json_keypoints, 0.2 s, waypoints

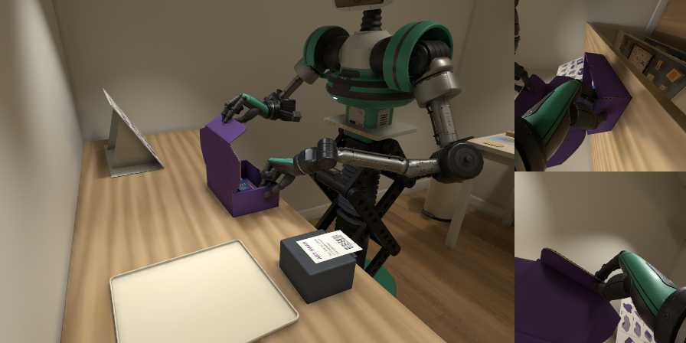R 511 -28 247, 86 1 -51, 51 0 86, 0, tips 15 40 124, 24 52 126, 9 52 124, -10 43 56, -22 42 51. L 448 111 57, 64 -13 -76, 9 99 -10, 4, tips 15 -38 124, 22 -57 125, 7 -57 125, -10 -43 56, -22 -42 51. Base. Camera 830 833 475, -40 -83 -39, -90 44 1
{"right": {"points": [407.2, -28.7, 307.9, 505.5, -27.9, 238.4, 515.7, -27.9, 255.7], "thumb": [15.4, 39.7, 124.0], "index": [23.8, 51.6, 126.0], "middle": [8.6, 52.2, 124.0], "ring": [-9.7, 42.8, 56.0], "little": [-21.7, 41.5, 50.9]}, "left": {"points": [371.5, 126.7, 148.5, 449.0, 123.0, 56.3, 447.0, 99.4, 58.6], "thumb": [15.1, -38.4, 123.7], "index": [22.2, -57.3, 125.0], "middle": [6.5, -57.1, 124.9], "ring": [-10.0, -43.0, 55.8], "little": [-21.9, -41.6, 51.0]}, "base": [0.0, 0.0, 0.000]}

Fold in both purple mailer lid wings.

{"right": {"points": [392.1, -29.1, 314.1, 490.8, -28.3, 245.0, 500.8, -28.3, 262.3], "thumb": [15.5, 36.6, 123.7], "index": [24.1, 55.5, 126.4], "middle": [9.6, 54.3, 124.3], "ring": [-9.9, 43.0, 55.9], "little": [-20.7, 39.8, 52.3]}, "left": {"points": [366.3, 127.6, 161.3, 444.6, 125.3, 69.1, 441.9, 96.5, 72.2], "thumb": [14.8, -35.3, 123.2], "index": [21.7, -59.7, 125.2], "middle": [6.4, -59.4, 125.2], "ring": [-10.1, -43.2, 55.7], "little": [-21.1, -40.8, 51.8]}, "base": [-0.3, 0.3, -0.001]}
